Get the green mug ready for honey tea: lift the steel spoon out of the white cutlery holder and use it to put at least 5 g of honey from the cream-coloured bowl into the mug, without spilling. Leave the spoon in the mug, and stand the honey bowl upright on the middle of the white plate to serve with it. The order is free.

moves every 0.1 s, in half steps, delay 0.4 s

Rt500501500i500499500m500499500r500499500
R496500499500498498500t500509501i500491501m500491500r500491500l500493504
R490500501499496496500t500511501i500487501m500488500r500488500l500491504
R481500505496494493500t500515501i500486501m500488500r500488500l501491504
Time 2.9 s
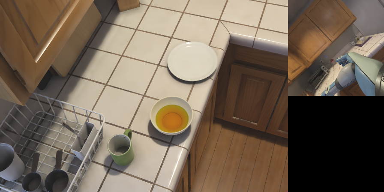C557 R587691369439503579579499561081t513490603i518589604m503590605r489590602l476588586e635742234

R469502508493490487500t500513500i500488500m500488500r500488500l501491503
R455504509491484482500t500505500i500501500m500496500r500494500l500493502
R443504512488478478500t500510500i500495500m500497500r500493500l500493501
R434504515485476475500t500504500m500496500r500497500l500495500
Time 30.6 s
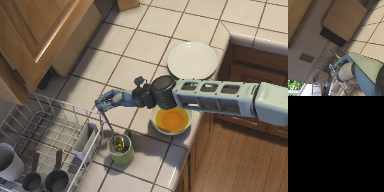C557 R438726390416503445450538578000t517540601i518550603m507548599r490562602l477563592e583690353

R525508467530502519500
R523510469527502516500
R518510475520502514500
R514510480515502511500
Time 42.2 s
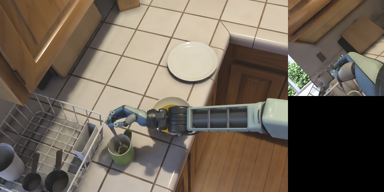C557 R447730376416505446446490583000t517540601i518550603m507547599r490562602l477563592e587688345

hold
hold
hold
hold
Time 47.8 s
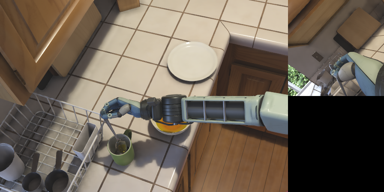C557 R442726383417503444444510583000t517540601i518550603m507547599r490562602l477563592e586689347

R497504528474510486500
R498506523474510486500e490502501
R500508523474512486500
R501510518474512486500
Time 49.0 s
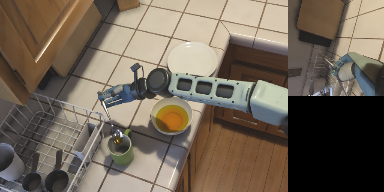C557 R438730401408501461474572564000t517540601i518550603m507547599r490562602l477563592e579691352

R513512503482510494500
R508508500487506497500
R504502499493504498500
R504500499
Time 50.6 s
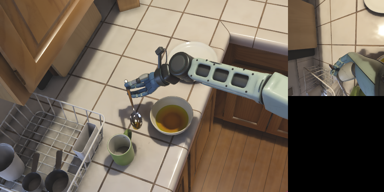C557 R460737418404501473489590543000t517540601i518550603m507547599r490562602l477563592e586689352

R550486533514498505500
R534480522520498507500
R518474508527498508500
R509470496531500509500
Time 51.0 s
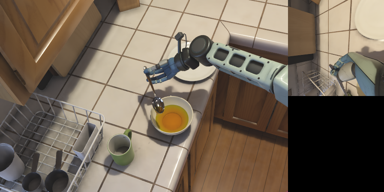C557 R476736431405501469486588545000t517540601i518550603m507547599r490562602l477563592e591689355

R503468489533502510500
R504470484534500512500
R504474483533500510500
R506476482531500509500
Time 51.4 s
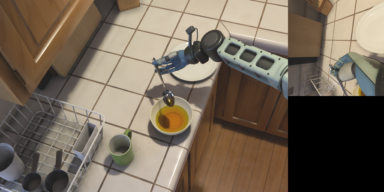C557 R483732435405502468481579559000t517540601i518550603m507547599r490562602l477563592e595688353

R504480484525500508500
R503486487518500508500
R501492489511500503500
R502494493504500501500
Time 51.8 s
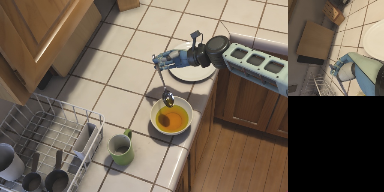C557 R483726432405502468476559577000t517540601i518550603m507547599r490562602l477563592e599686348

hold
hold
R500498498
hold
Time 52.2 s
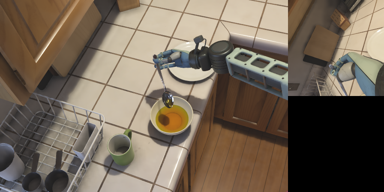C557 R484724430405502469473549583000t517540601i518550603m507547599r490562602l477563592e602686346

hold
hold
hold
hold
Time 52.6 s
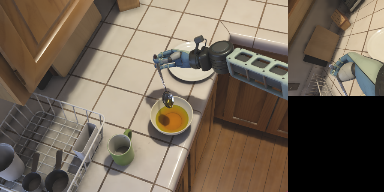C557 R484724430405502469473549583000t517540601i518550603m507547599r490562602l477563592e602685346

hold
hold
hold
hold
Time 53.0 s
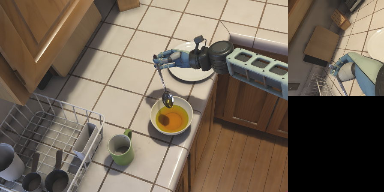C557 R484724430405502468473549583000t517540601i518550603m507547599r490562602l477563592e602685346

R502510500
R505526503502500500500
R505544505
R505554505502498500500
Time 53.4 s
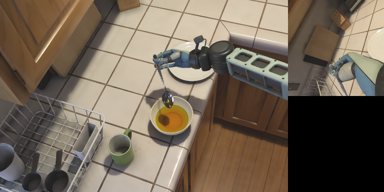C557 R484724430405502469473549583000t517540601i518550603m507547599r490562602l477563592e602685346

R504554501
R505546497500500498500
R503540495498500499500
R502538493496500499500
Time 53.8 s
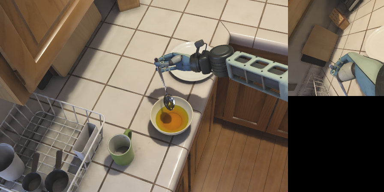C557 R485731431405502468473548584000t517540601i518550603m507547599r490562602l477563592e601686347

R502536491494500500500
R504530491493500498500
R504524491491500496500
R505520486488500495500
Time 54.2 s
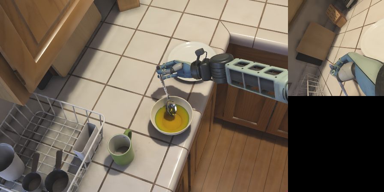C557 R485742431405503468473549583000t517540601i518550603m507547599r490562602l477563592e598686350

R505518486486500495500
R503514487487500497500
R502510491491500496500
R502506493493500498500
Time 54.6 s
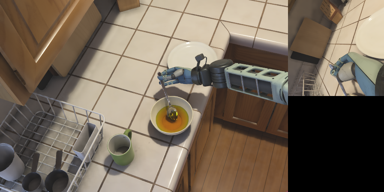C557 R486749429405503468474554580000t517540601i518550603m507547599r490562602l477563592e597687351

R501504496491500498500
R501504498484500496500
R502506500477500491500
R500508500473500490500
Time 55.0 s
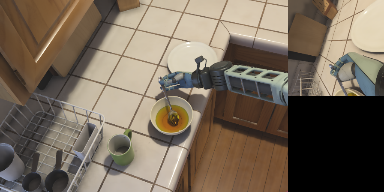C557 R487752427406503467476561575000t517540601i518550603m507547599r490562602l477563592e597687351

R499508502471500491500
R497508505469500491500
R498502509469500491500
R497498511473500490500
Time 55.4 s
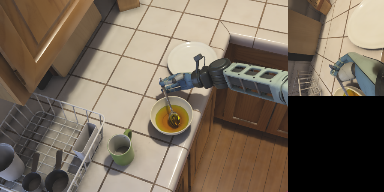C557 R487753427406502467479572566000t517540601i518550603m507548599r490562602l477563592e597687352

R495490514477500491500
R494482518482500494500
R495476522487500497500
R493474520491500498500
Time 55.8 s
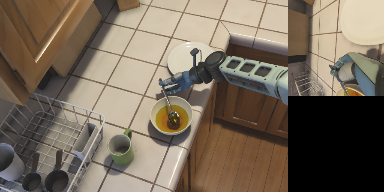C557 R486755429406502467485586548000t517540601i518550603m507548599r490562602l477563592e594688355

R495482512496500499500
R499490502
hold
hold
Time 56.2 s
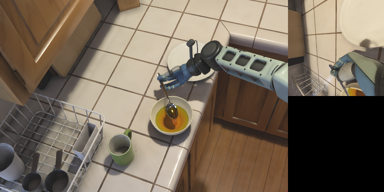C557 R485752434406502467488592537000t517540601i518550603m507548599r490562602l477563592e591689359

hold
hold
hold
hold
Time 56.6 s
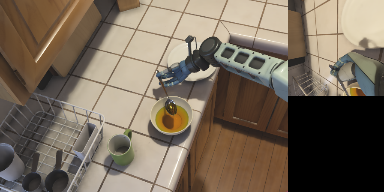C557 R484750435406501467489593536000t517540601i518550603m507548599r490562602l477563592e591690360

hold
hold
hold
hold
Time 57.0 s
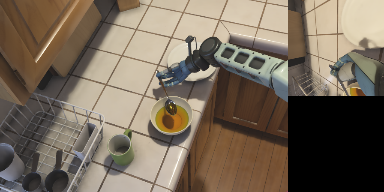C557 R484750435406501467489593536000t517540601i518550603m507548599r490562602l477563592e591690360

hold
hold
hold
hold
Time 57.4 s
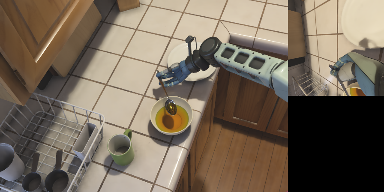C557 R484750435406501467489593536000t517540601i518550603m507548599r490562602l477563592e591690360

hold
hold
hold
hold
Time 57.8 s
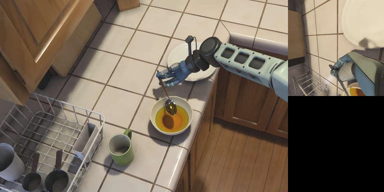C557 R484750435406501467489593536000t517540601i518550603m507548599r490562602l477563592e591690360

hold
hold
hold
R500490498
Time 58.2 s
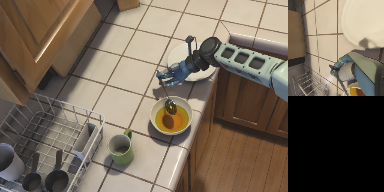C557 R484750435406501467489593536000t517540601i518550603m507548599r490562602l477563592e591690360

R497482497
R494470493500498500500
R489462488
R477460481
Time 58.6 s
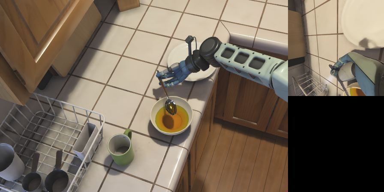C557 R484750435406501467489593536000t517540601i518550603m507548599r490562602l477563592e591690360

R462464470500500498500
R447476462500502498500
R434484453500504500500
R427490448500506500500e476502485
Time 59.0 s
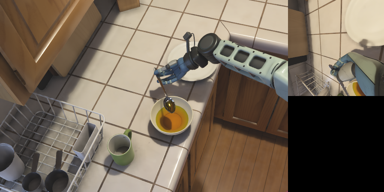C557 R482744433406501466488593536000t517540601i518550603m507548599r490562602l477563592e591689358

R427492446
R424494445500504500500
R425492447500506500500
R430492450500504502500
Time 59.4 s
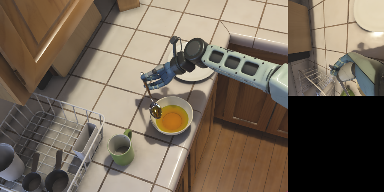C557 R469739425405502468490593536000t517540601i518550603m507548599r490562602l477563592e589689356

R434490453503502503500
R445486460509500504500
R457482470516496504500
R470480481522492505500
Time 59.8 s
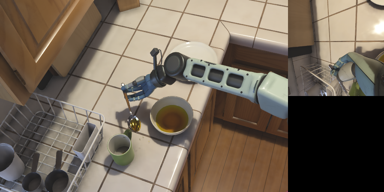C557 R453738413404502471491593537000t517540601i518550603m507548599r490562602l477563592e583690354

R480476485525488508500
R486474487527488510500
R488474486529488509500
R491476482528486512500
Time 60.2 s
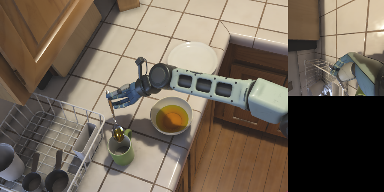C557 R441735406405502469487589545000t517540601i518550603m507548599r490562602l477563592e578692353

R493478481528486512500
R495482481528488512500
R496484476526488512500
R500486475524490515500
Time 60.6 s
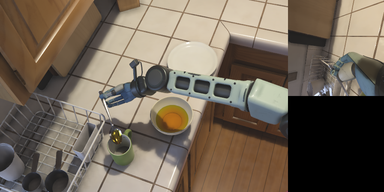C557 R438730402408503461477576560000t517540601i518550603m507548599r490562602l477563592e578692353

R502488475524490515500
R502488475526488514500
R503490472526488514500
R505492470526488514500
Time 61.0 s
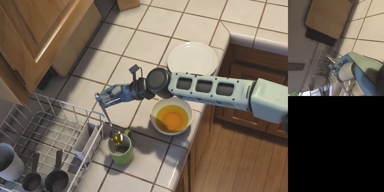C557 R437727398412503453464560571000t517540601i518550603m507548599r490562602l477563592e580691354

R509494469526490514500
R513498470527494516500
R516500467529496517500
R519504468529500517500
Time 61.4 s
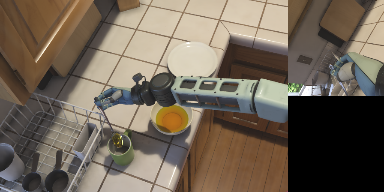C557 R437725392416503446452541578000t517540601i518550603m507548599r490562602l477563592e583691355

R522508466532502519500
R524512465530504519500
R523514467527504518500
R520512472522504515500
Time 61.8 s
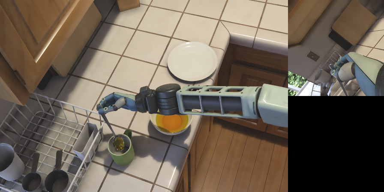C557 R440726386418504444445519582000t517540601i518550603m507548599r490562602l477563592e585690353

R514508480517502510500
R508504490510502506500
R504502493
hold
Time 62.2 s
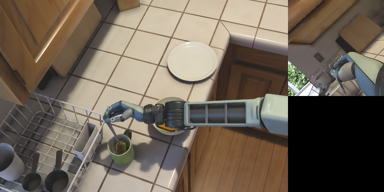C557 R445729379416504447446493584000t517540601i518550603m507547599r490562602l477563592e587688347

R501498498502500500500
hold
hold
hold
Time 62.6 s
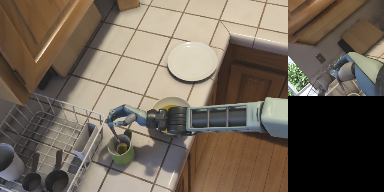C557 R446730377415504448448486584000t517540601i518550603m507547599r490562602l477563592e587688346

hold
hold
hold
hold
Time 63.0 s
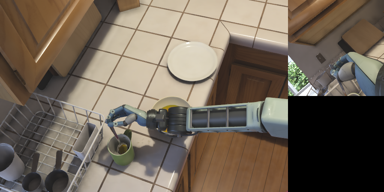C557 R446730377415505448448486584000t517540601i518550603m507547599r490562602l477563592e587688346

hold
hold
hold
hold
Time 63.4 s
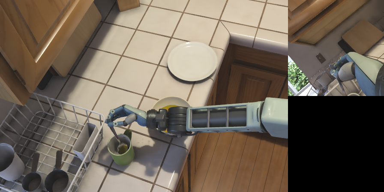C557 R446730377415505448448486584000t517540601i518550603m507547599r490562602l477563592e587688346

hold
hold
hold
hold
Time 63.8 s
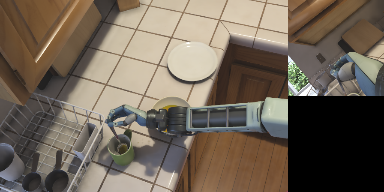C557 R446730377415505448448486584000t517540601i518550603m507547599r490562602l477563592e587688346

hold
hold
hold
hold
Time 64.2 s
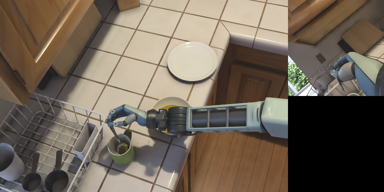C557 R446730377415505448448486584000t517540601i518550603m507547599r490562602l477563592e587688346

hold
hold
hold
hold
